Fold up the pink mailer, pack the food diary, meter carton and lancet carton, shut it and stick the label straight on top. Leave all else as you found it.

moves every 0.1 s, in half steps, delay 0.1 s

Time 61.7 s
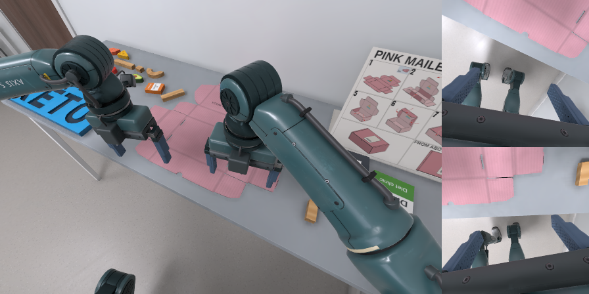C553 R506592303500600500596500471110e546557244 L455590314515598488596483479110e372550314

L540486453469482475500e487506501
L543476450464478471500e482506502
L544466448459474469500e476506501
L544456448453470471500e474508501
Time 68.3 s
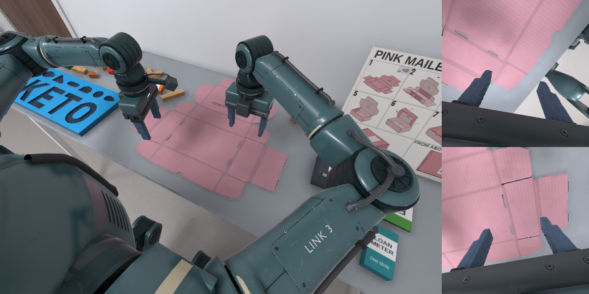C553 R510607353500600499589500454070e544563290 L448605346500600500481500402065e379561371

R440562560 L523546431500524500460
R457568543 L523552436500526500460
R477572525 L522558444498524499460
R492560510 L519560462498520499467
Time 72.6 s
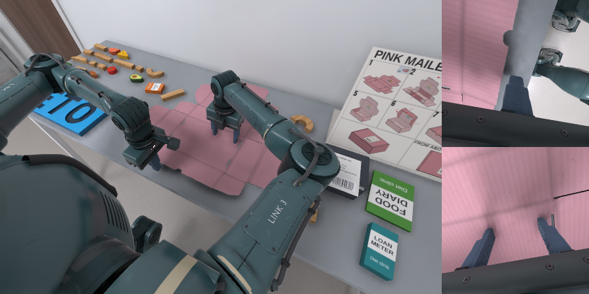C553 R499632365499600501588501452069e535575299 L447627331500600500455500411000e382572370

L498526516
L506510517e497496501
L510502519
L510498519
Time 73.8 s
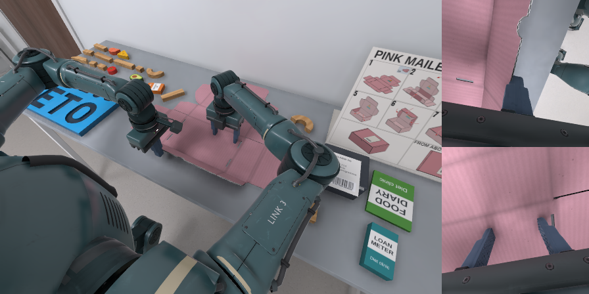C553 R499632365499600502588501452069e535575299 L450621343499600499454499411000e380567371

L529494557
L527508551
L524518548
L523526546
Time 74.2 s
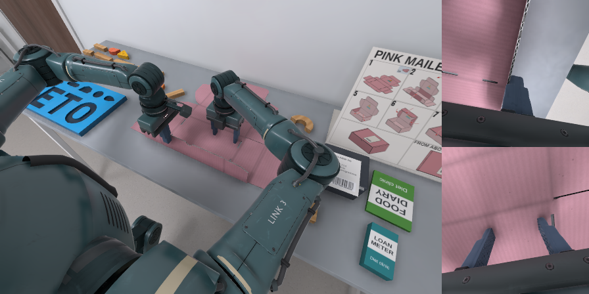C553 R499632365499600502588501452069e535575299 L455619352499600500454499411000e382567371

L520534538e511506500
Re498506499 L515538532
L512540524
L511544521
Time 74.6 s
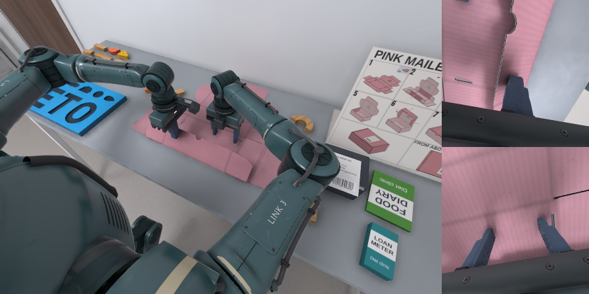C553 R499632365500600502588501452069e535574299 L459624360500600499454499411000e384568371

L509548521
L507550516
L505548515
L506546513
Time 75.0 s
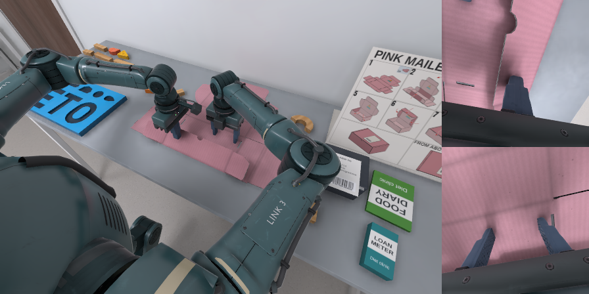C553 R499632365500600502588501452069e535574299 L459626361500600500454500411000e385569370

hold
hold
hold
hold
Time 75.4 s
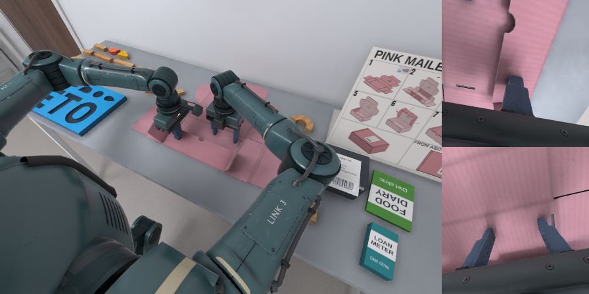C553 R499632365500600502588501452069e535574299 L460628362500600500454500411000e385570370

hold
hold
hold
L496504499
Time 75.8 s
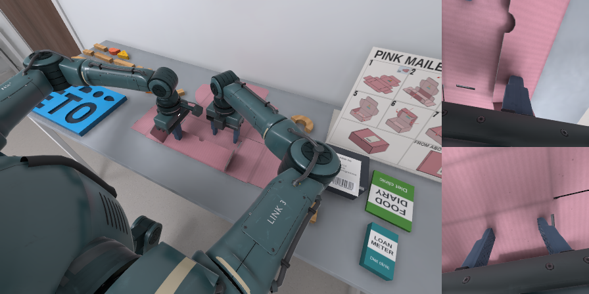C553 R499632365500600502588501452069e535574299 L460628362500600500454500411000e385570370

L492480488
L482466469
L475460454
L471470443
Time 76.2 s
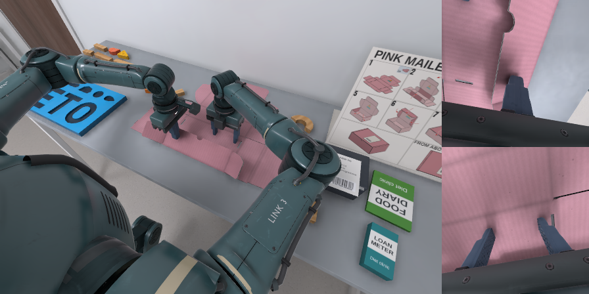C553 R499632365499600501588501452069e535574299 L458624359500600500454500411000e383568371

L463486440497494501500
L448510452497458501500
L438530467500420500500
L448546486500404500500e449518493
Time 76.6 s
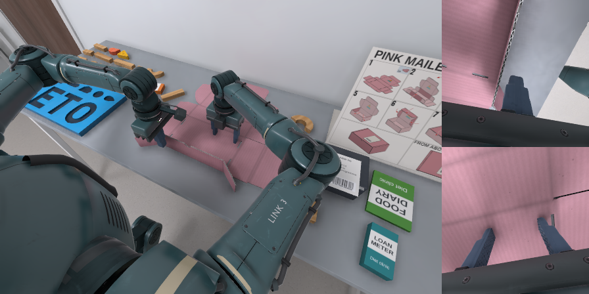C553 R499632365499600501588501452069e535574299 L447621346500600500475500403000e374569370

L463550501497402501500
L465540518497412501500
L460524536499424502500
L466512549500428500500
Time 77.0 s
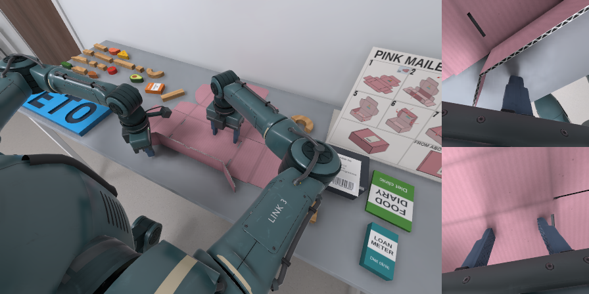C553 R499632365499600501588501452069e535574299 L438630347500600499542499409000e363573368

L473504558500430500540
L481502570499430502540
L489502577499436502540
L506502573500460500540e504494501
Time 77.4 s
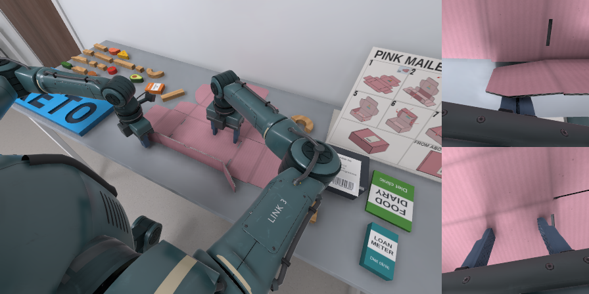C553 R499632365499600501588501452069e535574299 L432630361500600499583499444011e356573366

L521504562500486500540e520492508
L539502548500500500536
L550502532
L551502513
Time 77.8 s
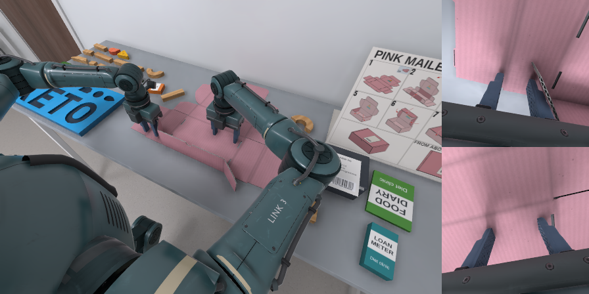C553 R499632365499600501588501452069e535574299 L437631372500600499589499454047e363572368

L547502495
L544502481
L540504469
L530504462
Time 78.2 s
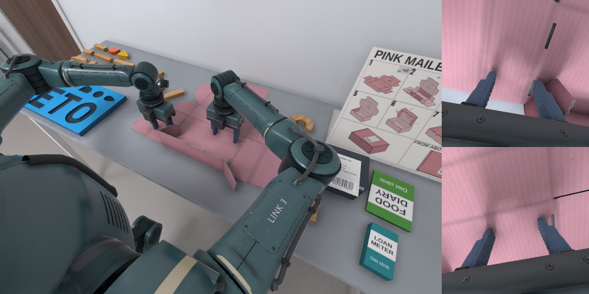C553 R499632365499600501588501452069e535574299 L447630370501600499588499453060e373573370

L518502460500500500500
L509502465
L504502474
L501502487
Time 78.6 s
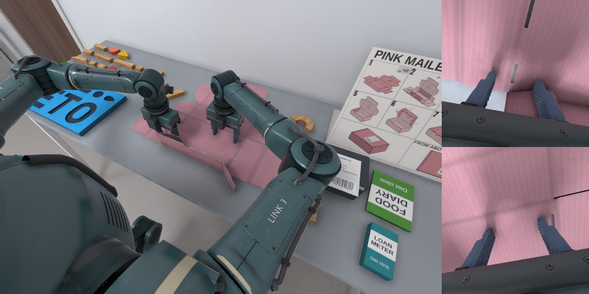C553 R499632365499600501588501452069e535574299 L451630362501600500589499453060e375574370

hold
hold
L500502506
L494500532
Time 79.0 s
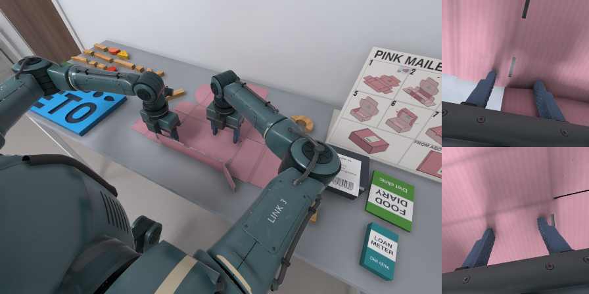C553 R499632365499600501588501452069e535574299 L451630361501600500589499453060e375574370

L484496558
L468496560
L454500553500500500460e451488494
L439500556500500500460e442484490
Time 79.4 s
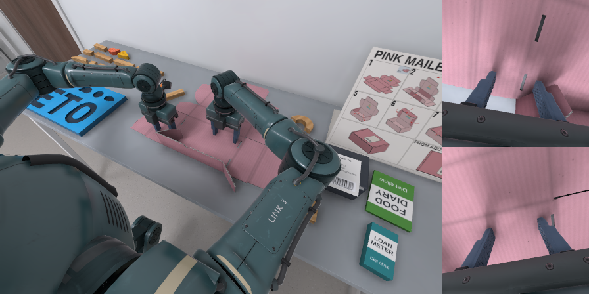C553 R499632365499600501588501452069e535574299 L445629371501600499588499453060e368572369

L428498564500500500460
L424498567499500502460
L425498565499500502460
L434498560
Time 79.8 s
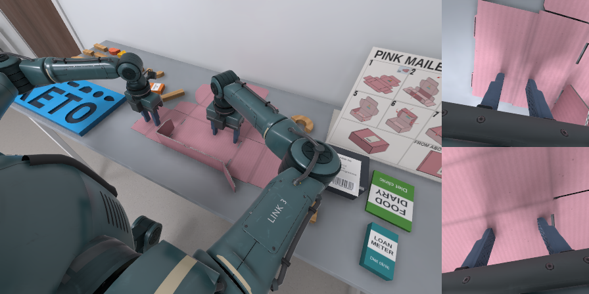C553 R499632365499600501588501452069e535574299 L429629385501600499588499453027e355570365

L444502551
L463514535
L482522519
L494518509
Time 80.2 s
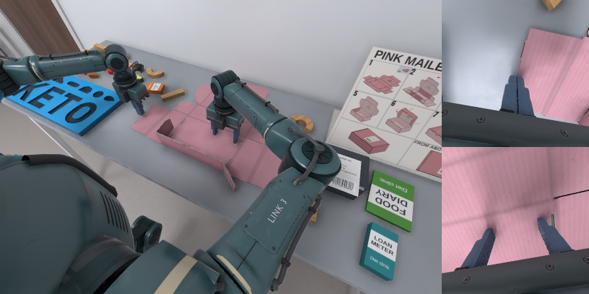C553 R499632365499600501588501452069e535574299 L419630394501600499588499453000e350571363

hold
L502502501
hold
L501502503
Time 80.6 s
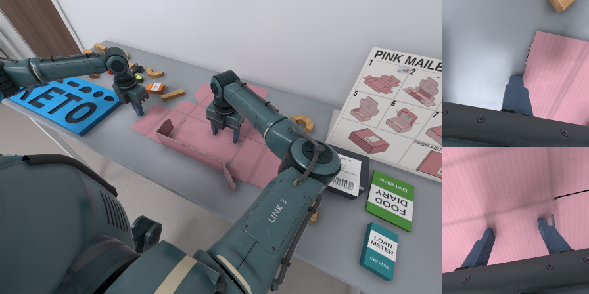C553 R499632365499600501588501452069e535574299 L418631394500600500588499453000e350571363

L500506506
L497510507
L499510504
L501508503
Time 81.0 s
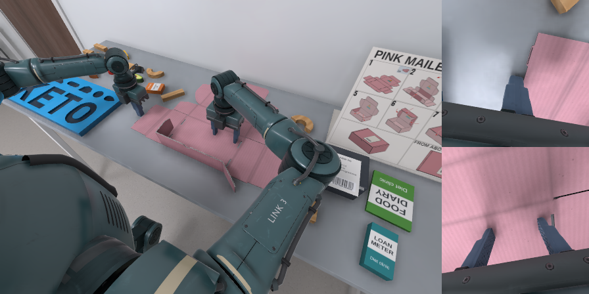C553 R499632365499600501588501452069e535574299 L418632395500600500588499453000e350571363

L507506498
L513504494
L515504495500500500500
L511502498
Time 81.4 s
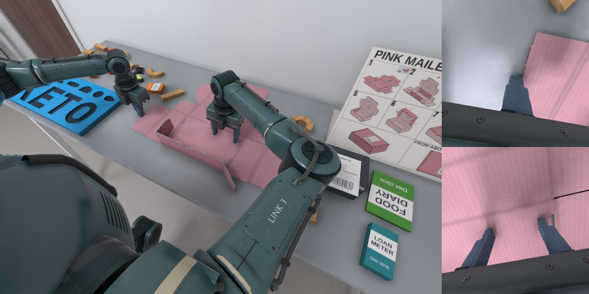C553 R499632365499600501588501452069e535574299 L419632394500600500589500454000e350572363

L511496498
L511488498
L514478497
L515472495
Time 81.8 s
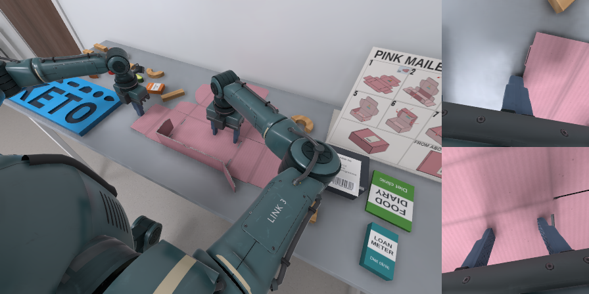C553 R499632365499600501588501452069e535574299 L419630394499600500589501454000e351571364

L520468493
L525466491e510480506
L530466488e514480508
L536470486
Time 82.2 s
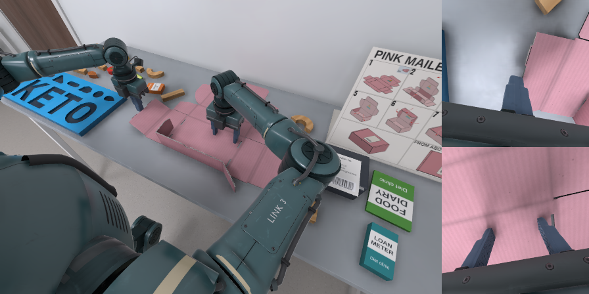C553 R499632365499600501588501452069e535574299 L421622393499600500589501454000e352567365

L539476483
L539482483
L528494489
hold
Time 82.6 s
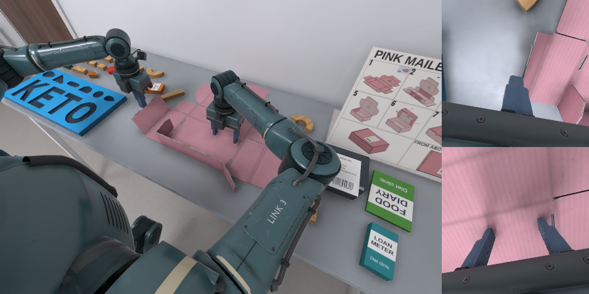C553 R499632365499600502588501452069e535574299 L427616390499600500589501454000e356565366

L509510499
hold
hold
L506510500
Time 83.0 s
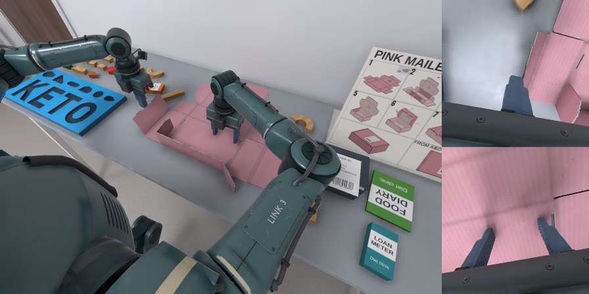C553 R499632365499600502588501452069e535574299 L427616390500600500589500454000e356565366

L503510503
L491510512
L482510525
L501508552
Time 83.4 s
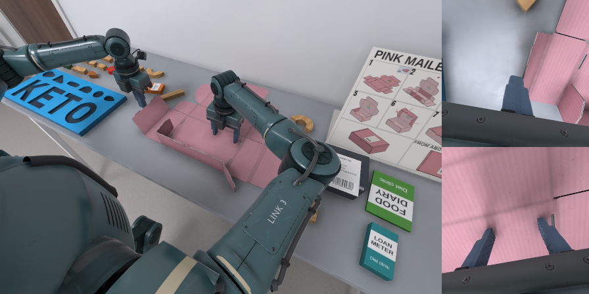C553 R499632365499600501588501452069e535574299 L425617392500600500589500453000e355566366

L528506571
L555506567
L571508554
L582512543
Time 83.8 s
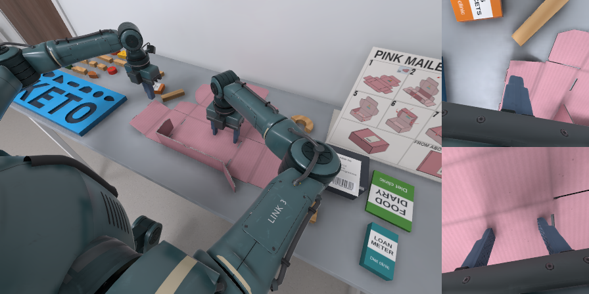C553 R499632365499600501588501452069e535574299 L435618405500600499589499453000e369567370

L579520533502500501500
L557540520e561510503
L531556510e532514500
L513552505
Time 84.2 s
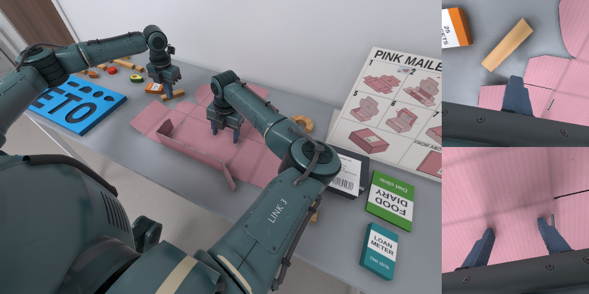C553 R499632365499600501588501452069e535574299 L447624409500600500589500454000e382568371

L506538502
L502522501
hold
L501504503
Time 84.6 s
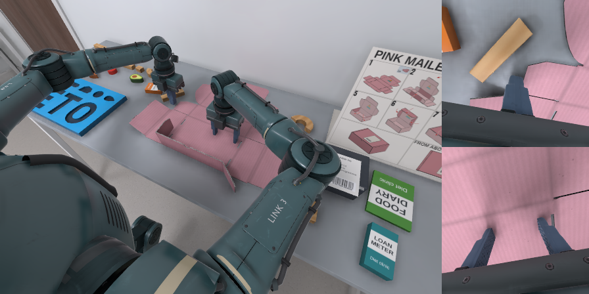C553 R499632365499600501588501452069e535574299 L448630409500600500589500454000e384571370

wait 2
L501510503
L502516505
L502516505
L502512501
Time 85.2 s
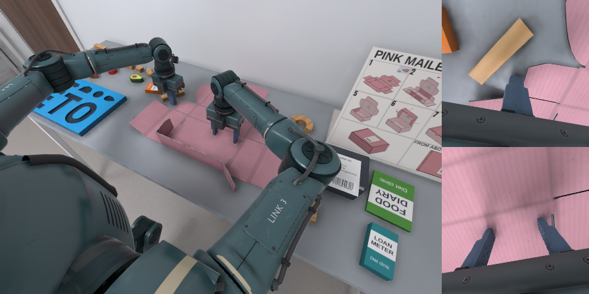C553 R499632365499600501588501452069e535574299 L448632410500600500589500454000e384572370

L507508498
L513506494
L515506495498502499500
L510504495
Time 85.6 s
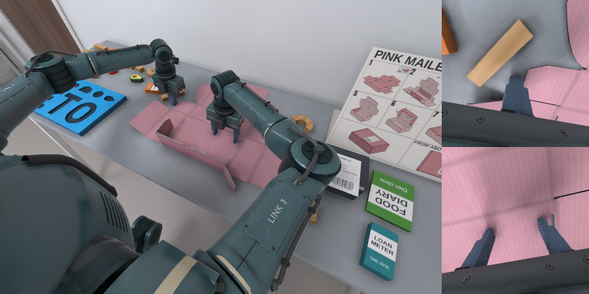C553 R499632365499600501588501452069e535574299 L449632410500600500589500454000e385572370

L507498498
L507490498
L510476497
L512470496
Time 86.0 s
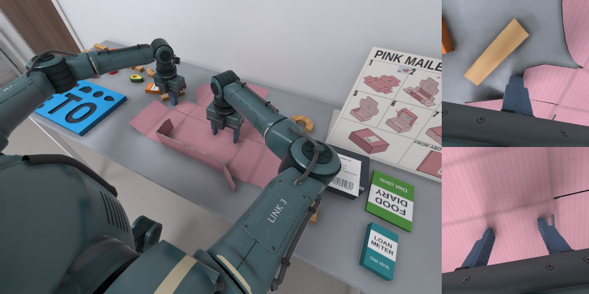C553 R499632365499600501588501452069e535574299 L449631409500600500588500453000e385571370

L517466494
L521464491
L529464488
L526472489
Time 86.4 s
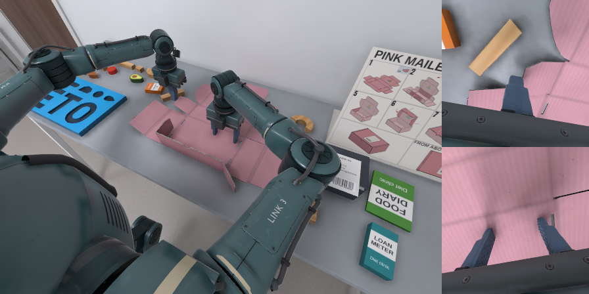C553 R499632365499600501588501452069e535574299 L451623408500600500588500453000e387568370

L496498505
L464528520
L466558521
L487570510e493526497
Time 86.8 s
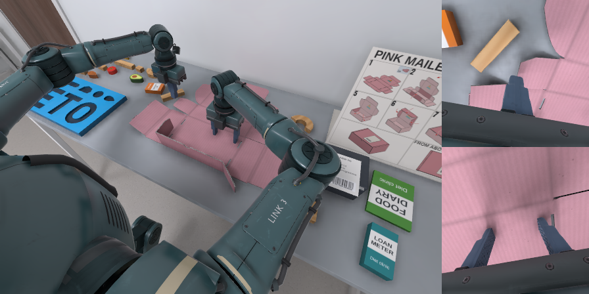C553 R499632365499600501588501452069e535574299 L448624410500600500588500453000e384570370

L504552500e504512500
L510520495e508502501
L514502497e509504499
L512496496e508498501
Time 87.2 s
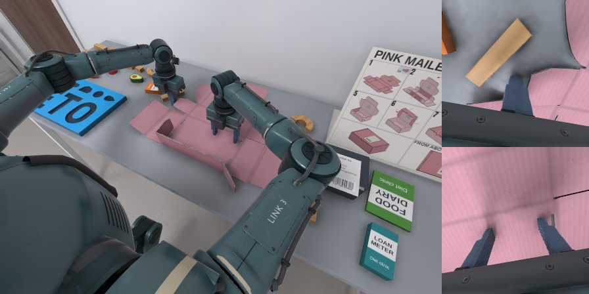C553 R499632365499600501588501452069e535574299 L449632409500600500588500453000e385572370

L512482496
L516468493
L523466490
L526472489
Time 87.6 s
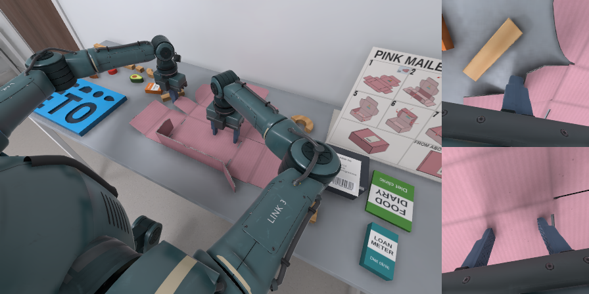C553 R499632365499600501588501452069e535574299 L451628408500600500588500453000e386570370

L529476486
L536478484
L545480479
L550482477
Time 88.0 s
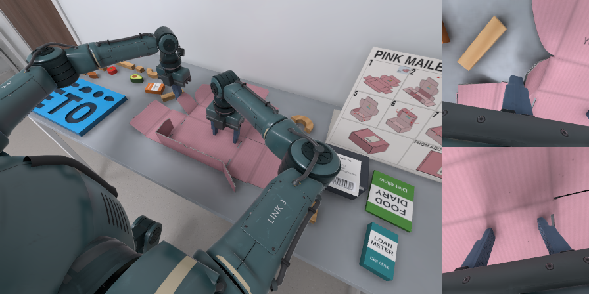C553 R499632365499600501588501452069e535574299 L458621405500600500588500453000e392567370

L547490478
L545502479
L544516481
L541526482
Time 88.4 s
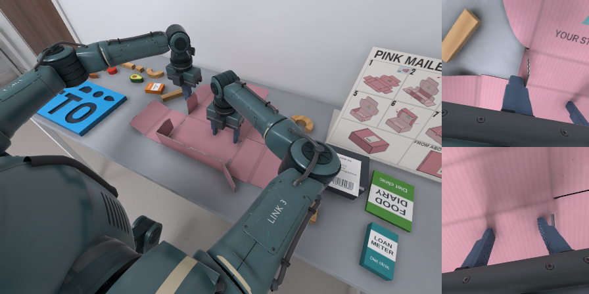C553 R499632365499600501588501452069e535574299 L467619400500600500588500453000e398567369

L534536485
L526546489
L518548492e517516494
L512542496
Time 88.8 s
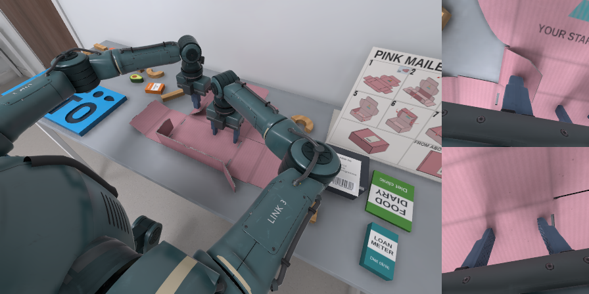C553 R499632365499600501588501452069e535574299 L475627396500600500588500453000e405571367

L504526500
L501512503
hold
hold
L496484505
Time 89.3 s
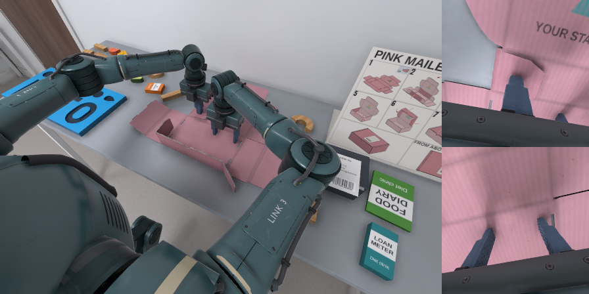C553 R499632365499600502588501452069e535574299 L476630395501600500588499453000e406572367

L490460509
L474448518
R500530494496498499460 L458454524
R503492493496498499460 L445470532
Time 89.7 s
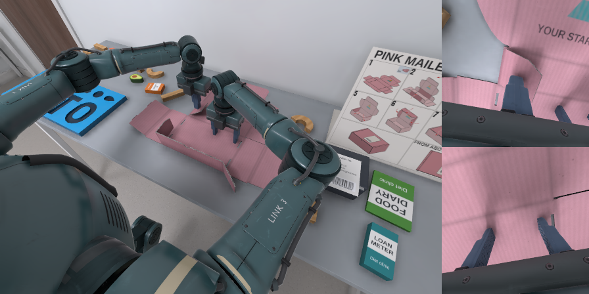C553 R499632365499600501588501452069e535574299 L473623397500600500588500453000e403569368

R504448491496498499460 L441480531
R504406495500500500460 L460460504e460476508
R502396490500500500460e505472498 L485436468500500500540e475464503
R497412469500500500460e517456489 L508454436499500502540e486478503
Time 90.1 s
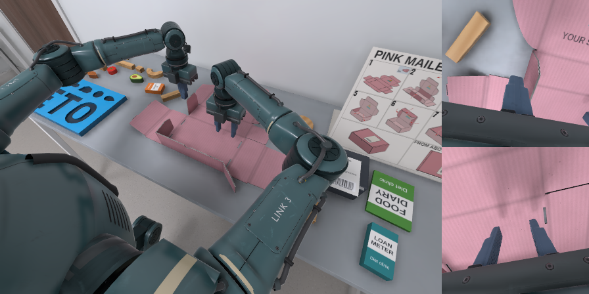C553 R500619363500600500588500453037e536568298 L461613400501600500588499453000e391563370

R490432444e527452474 L520488416499500502540e496496500
R483460423e535474464 L523510408500500500540e498508499
R476486407 L522522410500500500540e504512501
R475496400498502499500 L522538416500500500535
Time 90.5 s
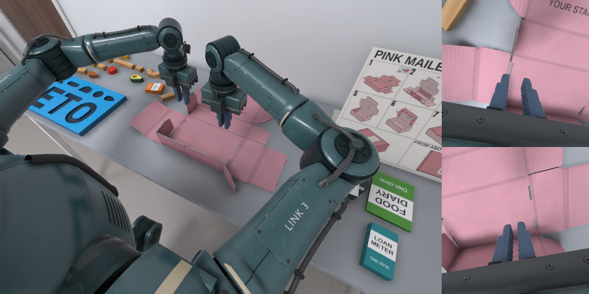C553 R498606352500600500588500453005e542562293 L465610385500600500588500453025e391563370

R473500399 L518554426
R475504400 L512566453
R475512404499500502500 L504568478
R482542426 L501556492
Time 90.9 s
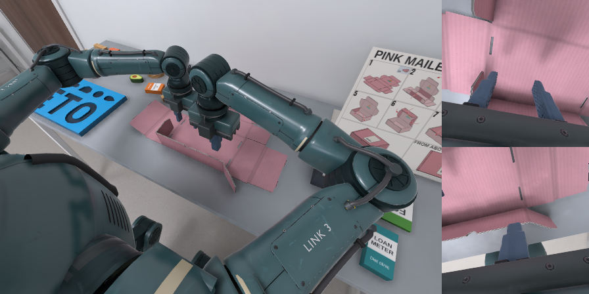C553 R492606330501600500588499452000e549562284 L468621370500600501588500453060e393568370

R491572451 L501540498498500499500
R501584475 L501522503
R505578493
R504562500
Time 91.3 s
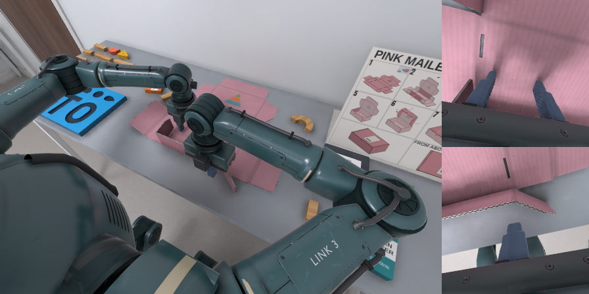C553 R490621318500600500588500452000e552572278 L469630369500600500588500453060e393573369

R504542501e500516496
R502522501e501504498
hold
hold
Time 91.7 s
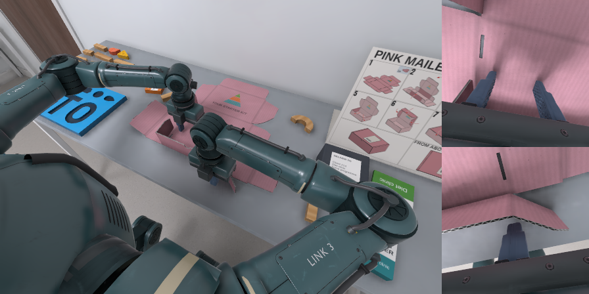C553 R491628319500600500588500452000e552574277 L469630369500600500588500453060e393573369

hold
R500500496 L500506496
R499500491 L500514494502498501500
R498500493 L502518494
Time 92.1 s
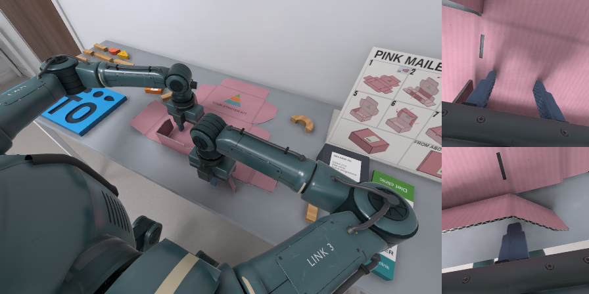C553 R491628318500600500588500452000e553574276 L469631368500600500588500453060e393574369

R503502497 L501518496e504498500
R524508492 L501520498e503504499
R547514489500502500500 L501524498e505512498
R560510495 L501526498e505512498
